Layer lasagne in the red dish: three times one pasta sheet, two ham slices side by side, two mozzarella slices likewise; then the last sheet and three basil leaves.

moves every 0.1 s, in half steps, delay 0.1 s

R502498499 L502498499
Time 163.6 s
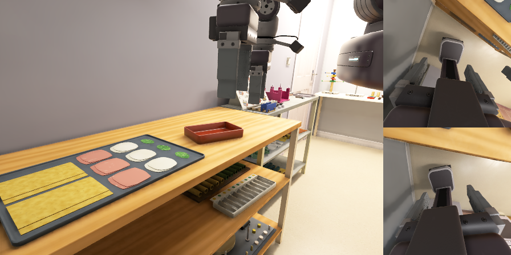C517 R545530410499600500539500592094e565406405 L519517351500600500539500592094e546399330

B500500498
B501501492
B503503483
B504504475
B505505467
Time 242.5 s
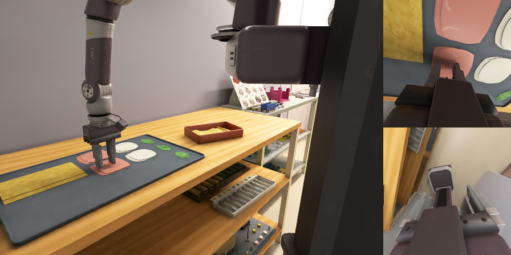C517 R612530434500600501600500495094e615406413 L434583412501600501567499574032e454459403

L503506497499496501500
L504514496499494501500
L504510496
hold
hold
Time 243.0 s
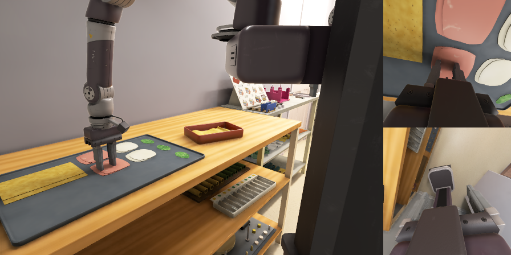C517 R612530434500600501600500495094e614406413 L435585412500600500565500576032e454461403

hold
L501504499500500500490
L503504500500500500490
L504504498500500500490
L504504498500500500490
L504504501500500500493
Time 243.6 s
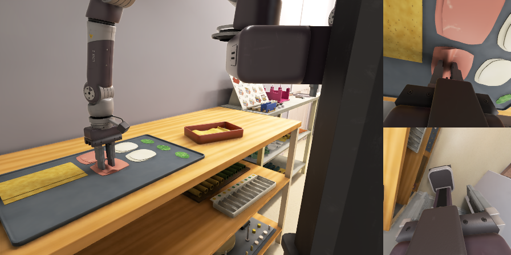C517 R612530434500600501600500495094e614406413 L435585412500600500565500576013e454461403

L504504501500500500494
L504504501
hold
hold
L504502501
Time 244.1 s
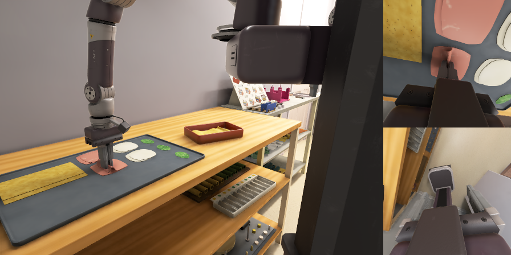C517 R612530434500600501600500495094e614406413 L435585412499600500565500576006e454461403

hold
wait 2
L510474506
L519444514
L531428528
L546426541
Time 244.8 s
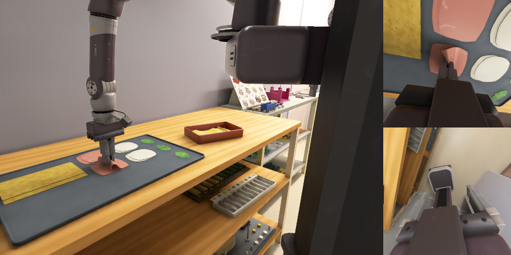C517 R611530434500600501600500495094e614406413 L439575416499600500565500576005e457451406

L560440553501506499500
L569458561501512499500
L572476569499514499500
L575486572499514499500
L575490572501512499500
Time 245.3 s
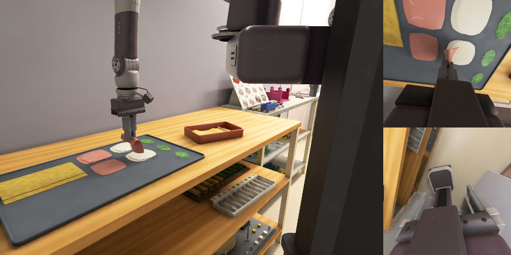C517 R612530434500600501600500495094e614406413 L455566431499600500571501570005e470440421

L577490570501512499500
L578490569501512499500
L578490572501512499500
L577490573501512499500
L577490570500512500500
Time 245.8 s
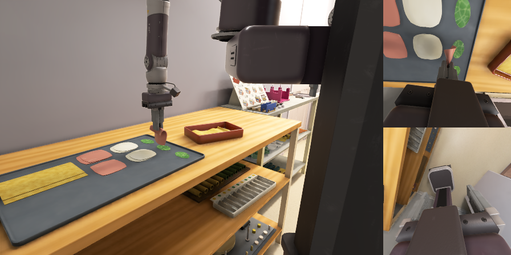C517 R612530434500600501600500495094e614406413 L477563452500600500579500561005e487439435

L578490572500512500500
L578492572501514499500
L577494573501512499500
L575494572501510499500
L577496573501510499500
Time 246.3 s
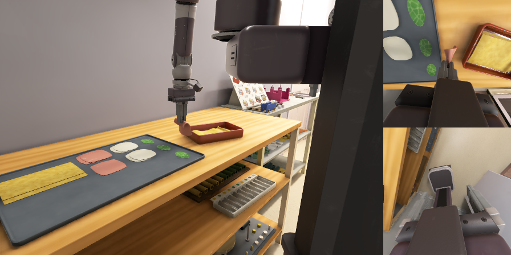C517 R612530434500600501600500495094e614406413 L497562472499600499585501552005e505441444

L578500572501508499500
L577502570501508499500
L574502568503508500500
L563500558503506500500
L547500544501504499500
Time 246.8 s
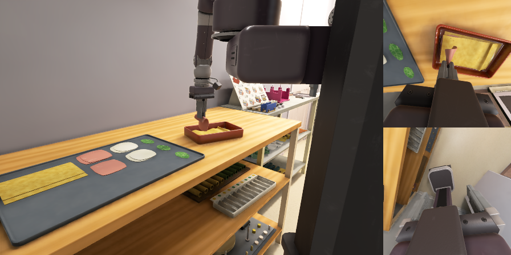C517 R612530434500600501600500495094e614406413 L516563490499600500589501546005e520448450

L525500523
hold
L501498499
hold
hold
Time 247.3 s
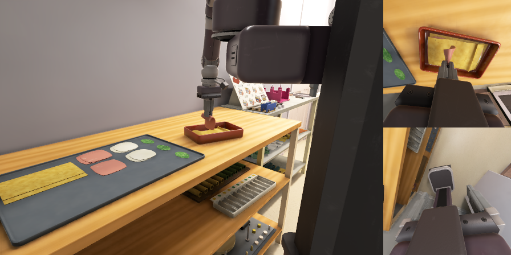C517 R612530434500600501600500495094e614406413 L520563493500600500589500545005e522451450

L496512496
L487534491
L479542487
L474538485
L472532483
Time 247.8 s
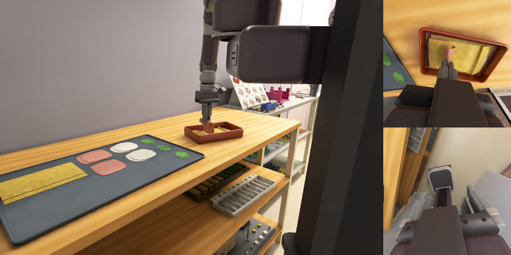C517 R612530434500600501600500495094e614406413 L515571491500600500589500545005e519457451

L472530483
L476530484
L482528487
L493524493
L506522502501502501511
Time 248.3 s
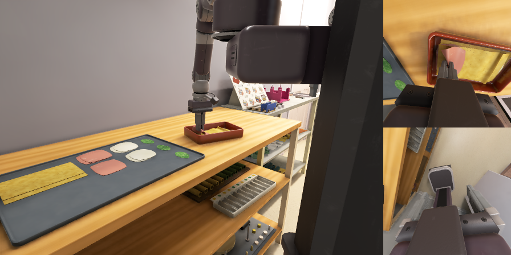C517 R612530434500600501600500495094e614406413 L510579488500600500589500545005e515463451

L510514504
L506506500500500500524
L498500496
L496498496
hold
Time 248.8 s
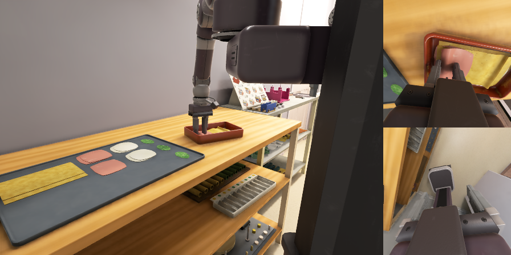C517 R612530434500600501600500495094e614406413 L510582489500600500589500545032e515466451

L500498497
hold
hold
L500468497
L498440493
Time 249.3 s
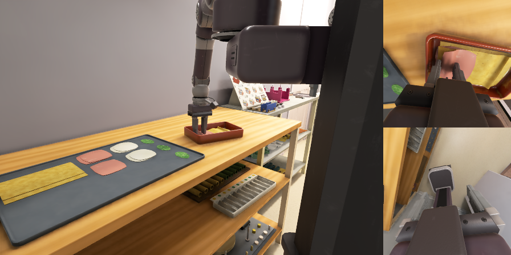C517 R612530434500600501600500495094e614406413 L510579489500600500589500545032e515463451

L480434477500496500500
L459444456500494500500
L442466438500490500500
L433488428500488500500
L429500424500488500500
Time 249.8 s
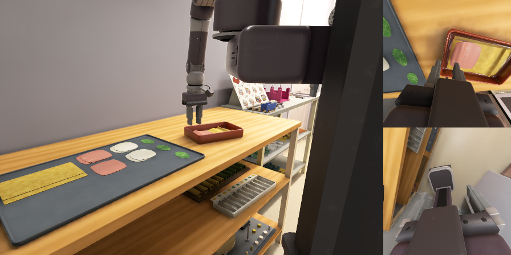C517 R612530434500600501600500495094e614406413 L499568477500600501586499551032e506448446

L429502424499488501500
L429502424499488501500
L429502424500490500500
L429502424500488500500
L429502424499488501500
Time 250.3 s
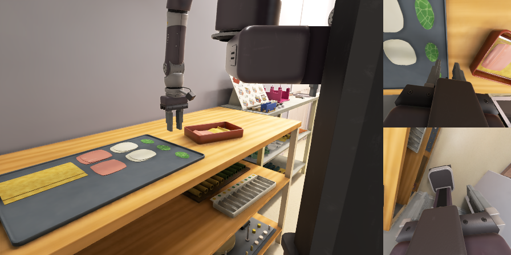C517 R612530434500600501600500495094e614406413 L479569457501600501580499560032e489445437

L430502422499488501500
L430500425499488501500
L430500422499488501500
L429502424500488500500
L429502424500488500500
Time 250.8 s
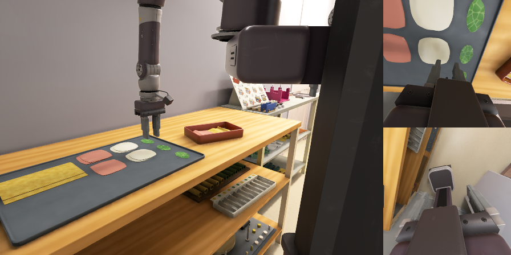C517 R612530434500600501600500495094e614406413 L461570438500600501574499567032e472445423

L429504424499488501500
L429510424499486501500
L430520425499486501500
L435532429
L441542434
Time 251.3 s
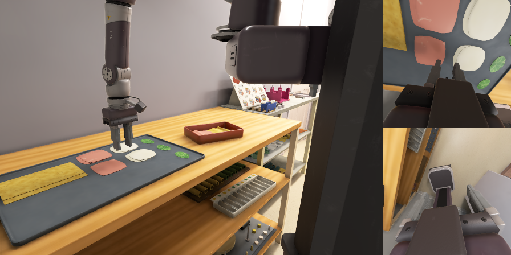C517 R612530434500600501600500495094e614406413 L442574419501600501565499576032e458451407

L454544449
L468540467
L485522484
L497506495
hold
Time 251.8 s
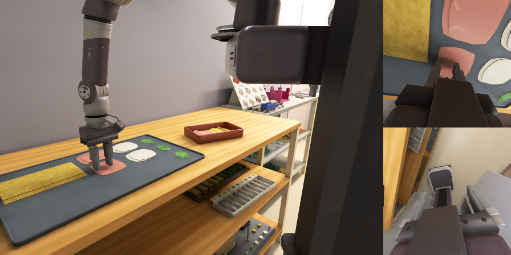C517 R611530434500600501600500495094e615406413 L433584409500600500565500576032e454460400

hold
L501506499500502500500
L500514497500504500500
hold
hold
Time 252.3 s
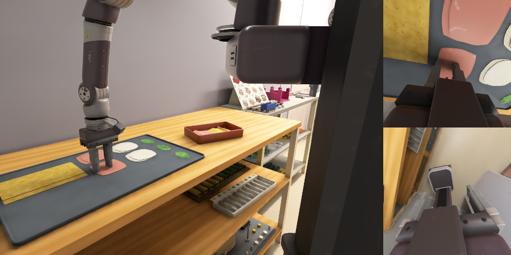C517 R612530434500600501600500495094e614406413 L432585409500600500567500575032e454462400

hold
L503504500500500500490
L503504500500500500490
L504504501501500499490
L504504501501500499490
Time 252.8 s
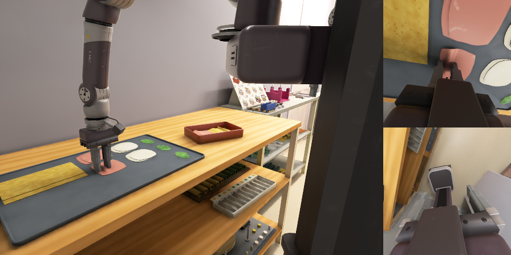C517 R612530434500600501600500495094e614406413 L432585410500600500567500574013e454462400

L504504501500500500496
L504504501500500500494
L506504502
hold
hold
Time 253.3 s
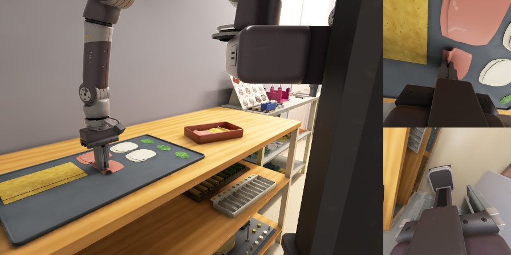C517 R612530434500600501600500495094e614406413 L433585410500600500567500575005e454462401

L512474505
L522444514
L536426529500500500495
L551424539500502500500
L566438553500506500500
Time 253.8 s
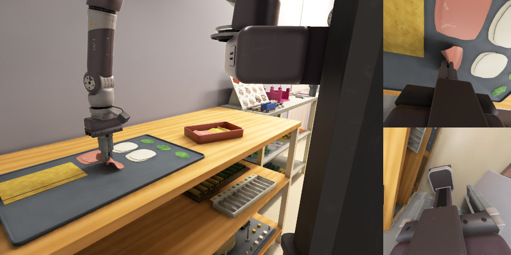C517 R611530434500600501600500495094e615406413 L438573415500600500567500574003e459447406

L575458563500510500500
L581476569501510499500
L582488570501510499500
L582492570501510499500
L584492569501510499500
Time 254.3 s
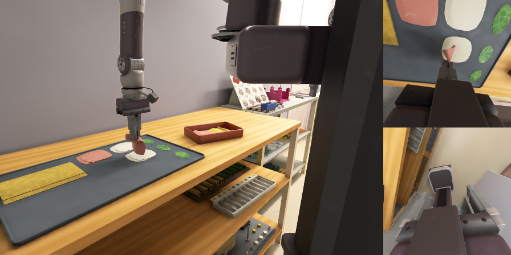C517 R611530434500600501600500495094e614406413 L459566432499600500573500569003e473440422

L585492570501510499500
L585490570500510500500
L584490571500510500500
L582492570501510499500
L584492571501510499500
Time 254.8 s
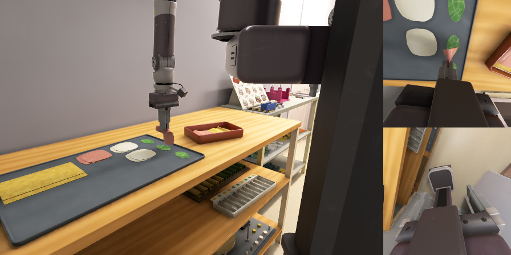C517 R612530434500600501600500495094e614406413 L481564451499600500579501562003e492439436

L584490571501508499500
L585492570501510499500
L585492570501510499500
L585492570501510499500
L584492569501510499500
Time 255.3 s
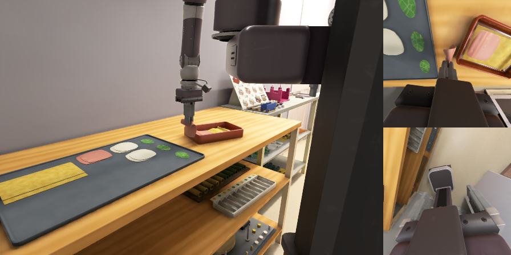C517 R612530434500600501600500495094e614406413 L505562472500600500584500554003e511441445

L582494570501510499500
L584496571501510499500
L584498571501508499500
L584498571501506499500
L585500570501504499500
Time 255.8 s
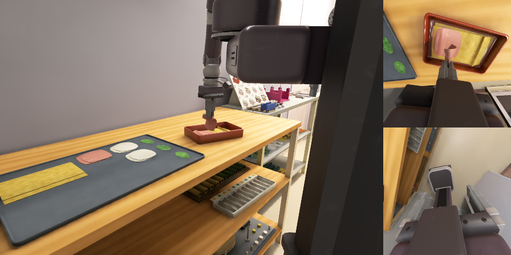C517 R612530434500600501600500495094e614406413 L525562490500600500588500548003e527449449

L582502567501504499500
L567502557503506500500
L551500542
L528498522
L510498506
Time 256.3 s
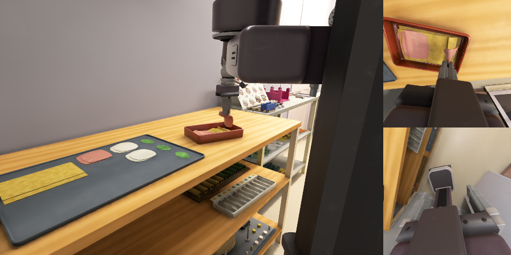C517 R612530434500600501600500495094e614406413 L543562505500600500589500545003e536461451

hold
hold
hold
hold
L491520492
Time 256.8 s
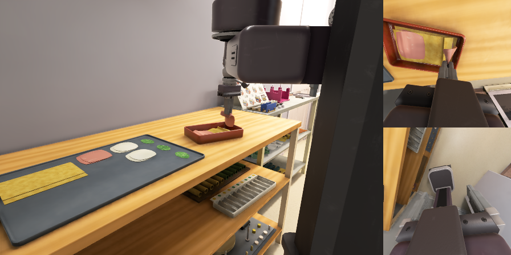C517 R612530434500600501600500495094e614406413 L543562505500600501589500545003e536461451

L481542488500502500500
L475546486
L474538485
L472532483500500500500
L471530482
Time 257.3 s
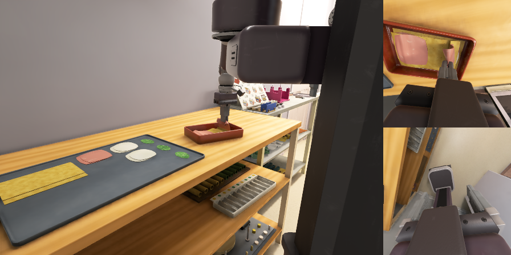C517 R612530434500600501600500495094e614406413 L538573502500600500589500545003e532468451

L476528484
L485526490
L499524499
L509520502500500500513
L507512501
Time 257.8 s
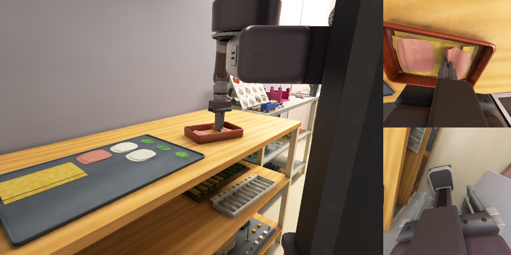C517 R612530434500600501600500495094e614406413 L534581501500600500589500545016e531475451

L500502497500500500516
L496498496
hold
hold
hold
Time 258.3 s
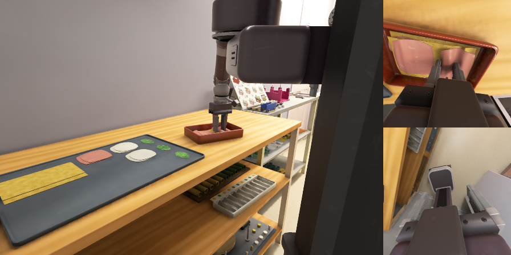C517 R612530434500600501600500495094e614406413 L534582500500600500589500545032e530475451

L500466497
L495438493
L475434477501496501500
L451446456500492500500
L433468440500490500500
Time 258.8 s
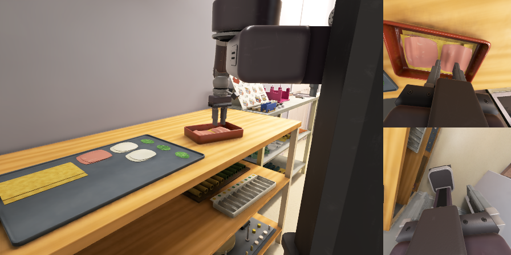C517 R612530434500600501600500495094e614406413 L530571497500600501589500547032e527458451

L422490431500488500500
L419500428499488499500
Re500500500 L419502428497488500500e440472492
L419502428499488501500
L419502428499488501500
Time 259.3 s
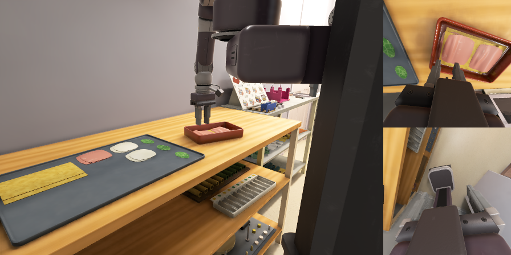C517 R612530434500600501600500495094e614406413 L509569480501600501583499556032e511448448

L419502429499488501500
L421500430500488500500
L421500430500488500500
L419502429499488501500
L419502431499488501500
